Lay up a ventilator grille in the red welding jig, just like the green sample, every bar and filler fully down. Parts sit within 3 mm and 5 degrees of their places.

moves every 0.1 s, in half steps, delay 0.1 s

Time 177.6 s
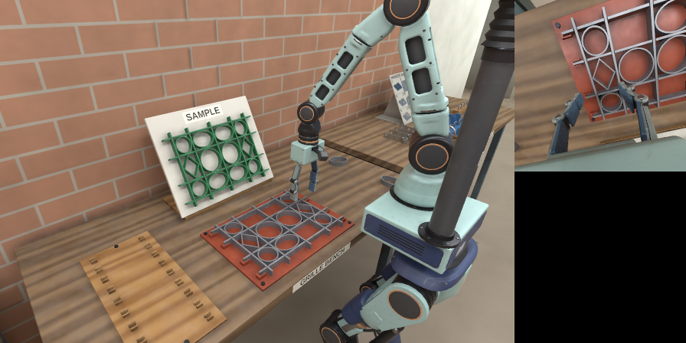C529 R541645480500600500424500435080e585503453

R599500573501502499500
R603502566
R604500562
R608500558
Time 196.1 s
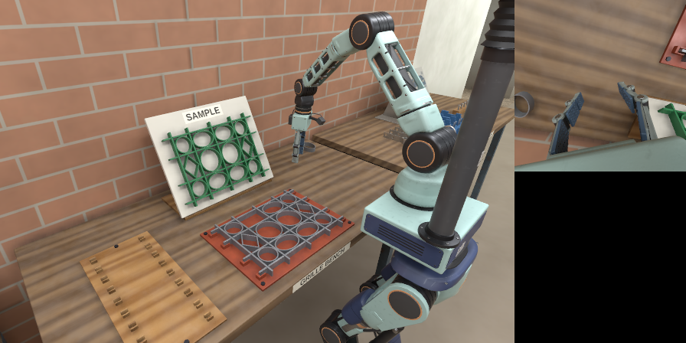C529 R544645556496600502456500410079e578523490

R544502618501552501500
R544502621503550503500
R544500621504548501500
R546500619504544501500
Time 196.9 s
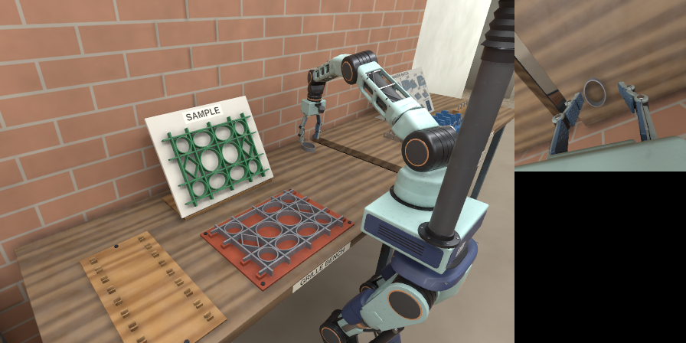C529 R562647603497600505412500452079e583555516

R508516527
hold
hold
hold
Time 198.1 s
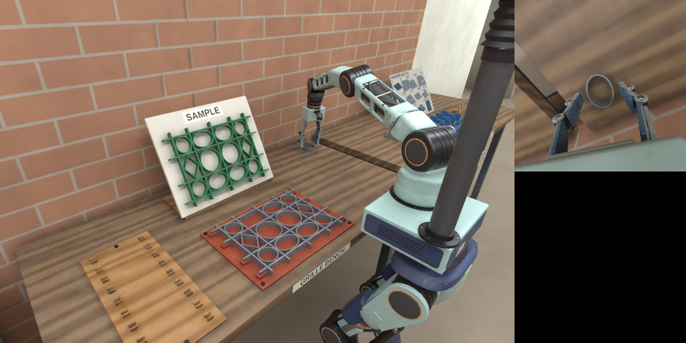C529 R562656606497600506411500454080e583562519

hold
hold
hold
hold
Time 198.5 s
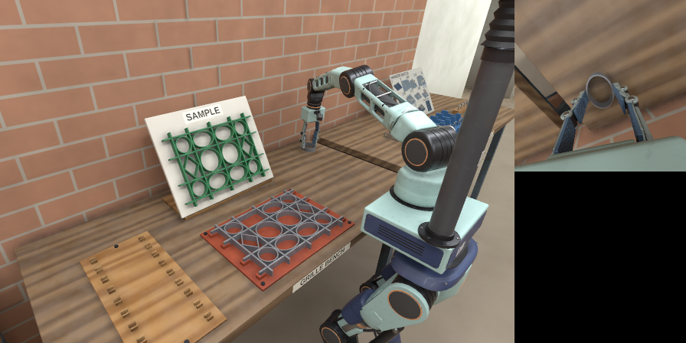C529 R562656606497600506411500454058e583562519

hold
R500496500
R500472500
R497446492501498501500
R482440461500492500500
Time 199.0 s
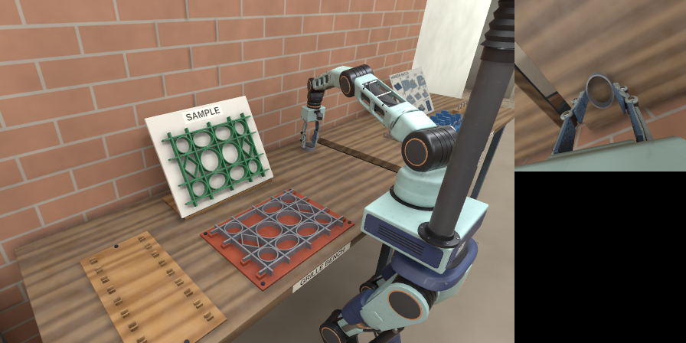C529 R562652606497600506412500453057e583558518

R466448426500484500500
R454468400499478499500
R451486386499472499500
R449498383497466500500e479426432
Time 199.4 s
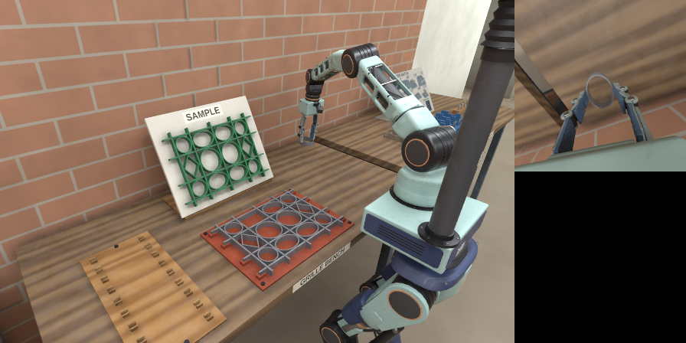C529 R555643589496600507418500442057e579537505

R449500383497462500500
R450500385499460499500
R449500383499456499500
R449500383497454500500
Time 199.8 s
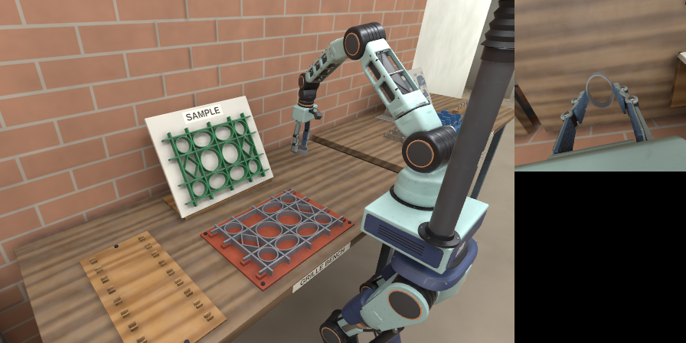C529 R545643567494600506436501424057e576527494

R450500385497454500500
R449500383499452499500
R449498386499450499500
R449500386497450500500
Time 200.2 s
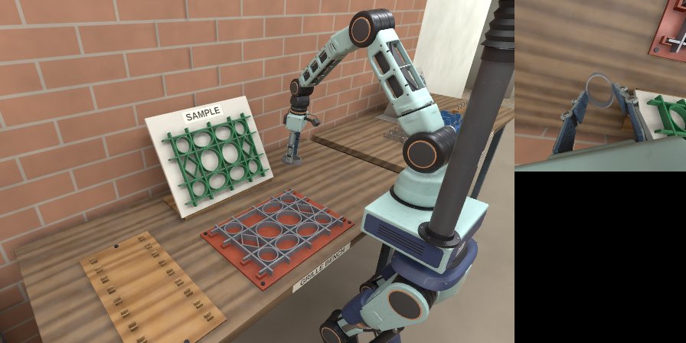C529 R532643539493600503471501404057e576517480

R449500383497450500500
R450500385500450500500
R450500385500452500500
R449500386497454500500
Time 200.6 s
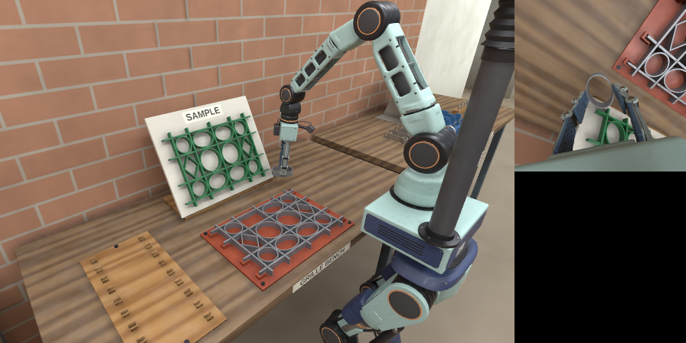C529 R522643514493600500509501400057e575513471

R449498386499456499500
R449500386499458499500
R450500385499460501500
R449500386499462501500
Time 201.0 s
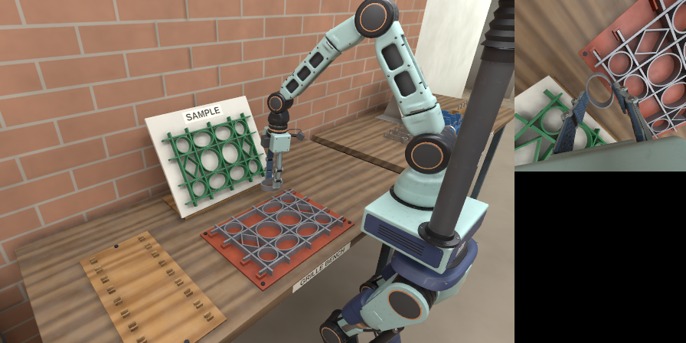C529 R512643492494600498537500407057e573512466

R449498386499464501500
R451502392500470500500
R459508405500478500500e468510467
R471518430499486501500e471514475
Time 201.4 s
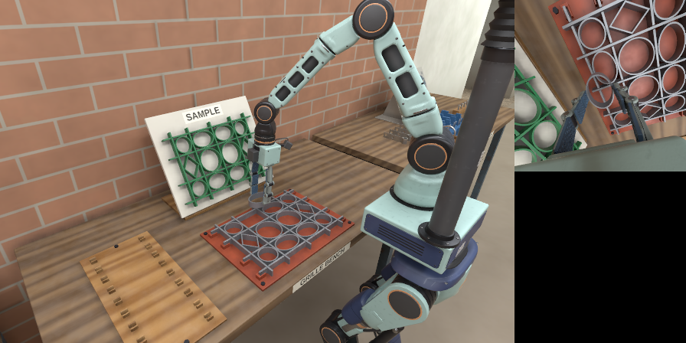C529 R501643467494600496560501420057e567513459

R479522455499492501500
R490514479
hold
hold
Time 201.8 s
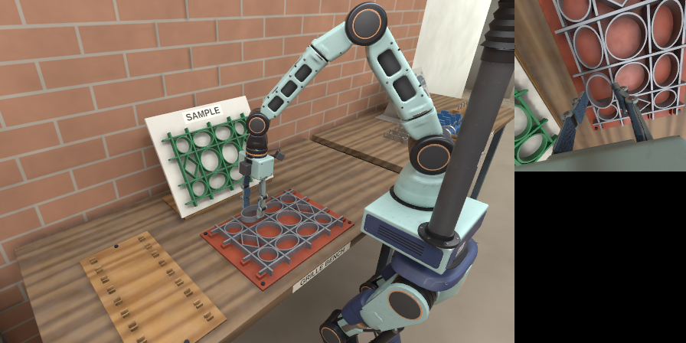C529 R496647456495600496566500425057e562515455

hold
hold
R501504501500498500500
R501508501
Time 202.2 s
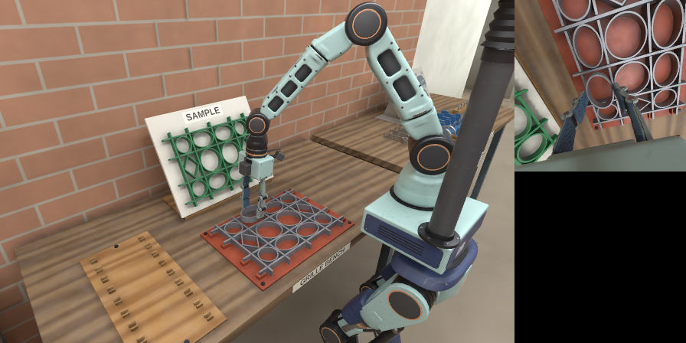C529 R496647456494600496566500425057e562515455

R501510501
R501508501
R500508500
R500508500
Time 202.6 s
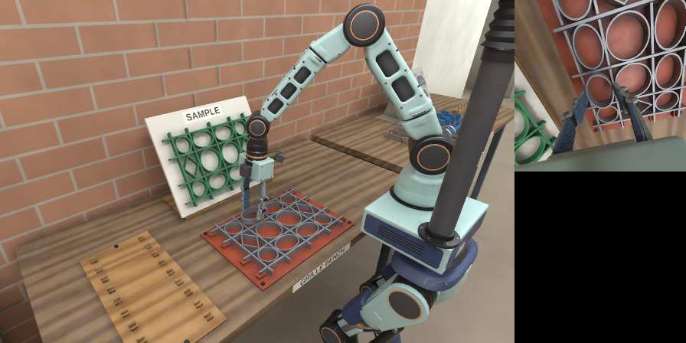C529 R496649456495600495567500426057e561516455

R500508500
R500508500
R500508500
R500508500
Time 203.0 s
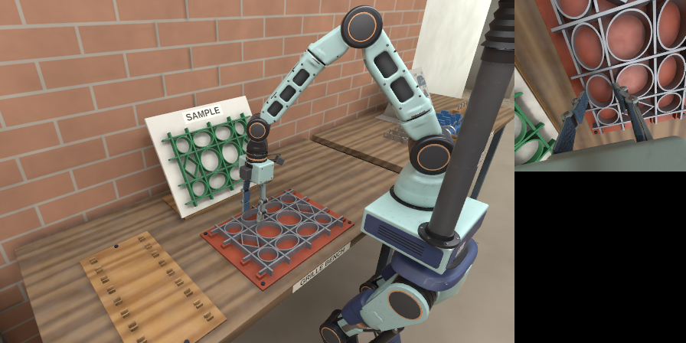C529 R496651456494600495567500426057e560517456

hold
R500502500
hold
hold
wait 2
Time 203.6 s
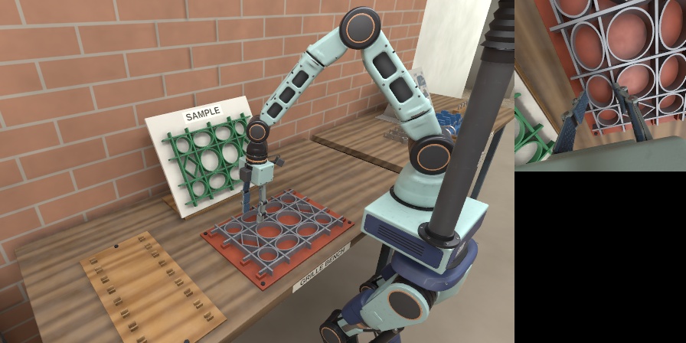C529 R496652456494600495567500426057e559517456

R500500500500500500516
hold
hold
hold
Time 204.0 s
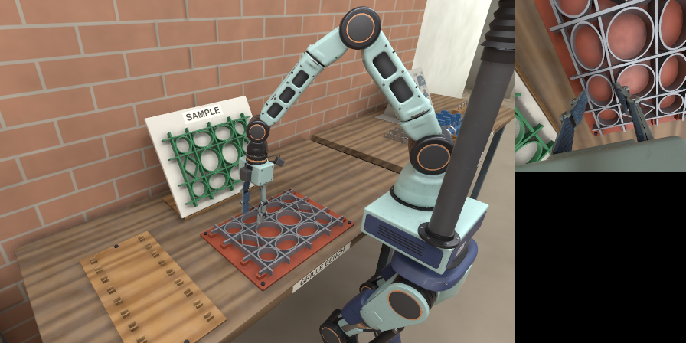C529 R496652456494600495567500425073e559517456

R500496500
R500472500
R504444499
R527424495501500499500
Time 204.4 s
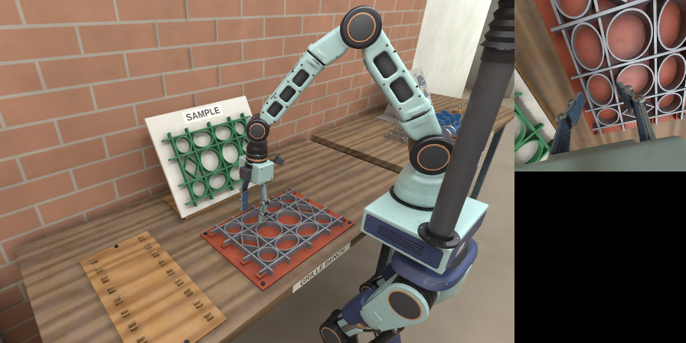C529 R496648456494600495567500425073e563515455

R552420492504500496500
R573426490506500494500
R583436489504500493500
R575448489503500494500
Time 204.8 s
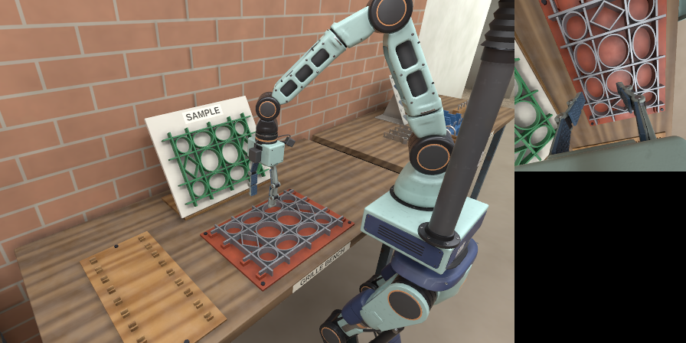C529 R508632455497600498567501426073e580504449

R559462491503500494500
R534480494
hold
hold
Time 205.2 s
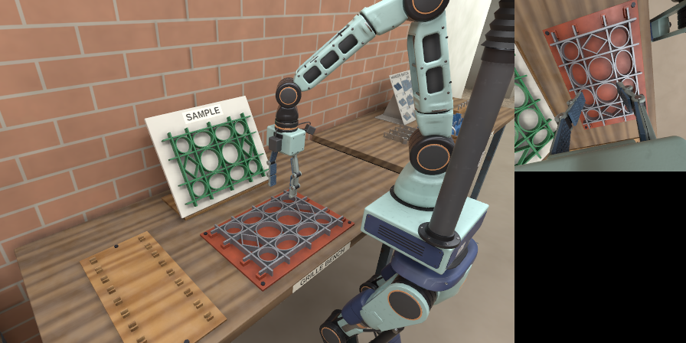C529 R519625453499600500567501426073e589501445

hold
hold
hold
hold
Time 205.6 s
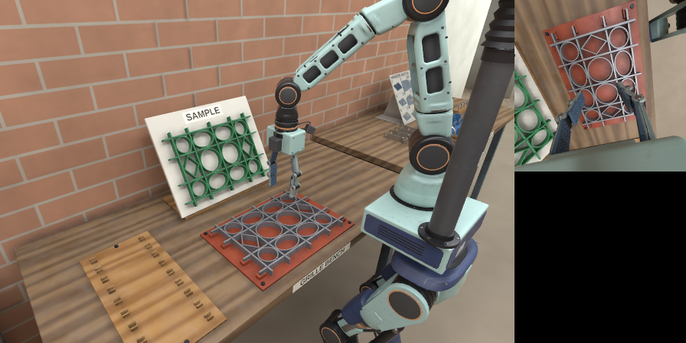C529 R519625453500600500567500426073e588501446

hold
hold
hold
hold
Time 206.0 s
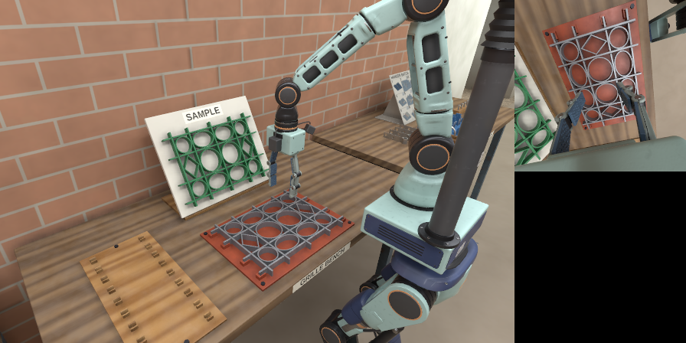C529 R519625453500600500567500426073e588501446

hold
